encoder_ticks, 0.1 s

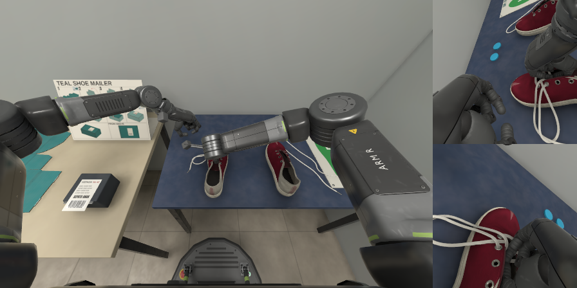R joints 94 11 -115 98 53 -76 110, 477 -5 62, -6 -4 -100, 98 -19 -5, 0, tips 17 40 107, 19 52 109, 6 44 71, -10 40 63, -21 40 57. L joints 99 39 -107 85 116 -45 -26, 537 115 159, -8 -4 -100, -46 89 0, 5, tips 18 -32 107, 18 -62 108, 6 -43 74, -10 -40 66, -22 -39 59. Torso joints 276. Base. Head 0 46. Camera 100 1 603, 66 0 -76, 0 -100 0
3121,2168,735,3163,2653,1179,3294,0,17,40,107,19,52,109,6,44,71,-10,40,63,-21,40,57,3175,2493,835,3016,3372,1536,1749,5,18,-32,107,18,-62,108,6,-43,74,-10,-40,66,-22,-39,59,276,0,0,2048,2048,2569

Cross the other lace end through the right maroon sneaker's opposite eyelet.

3128,2173,741,3169,2659,1179,3288,0,18,44,105,20,47,106,6,44,68,-10,40,61,-21,40,55,3176,2493,835,3017,3372,1536,1749,5,18,-33,106,18,-61,108,6,-43,74,-10,-40,66,-21,-39,59,276,0,0,2048,2048,2569
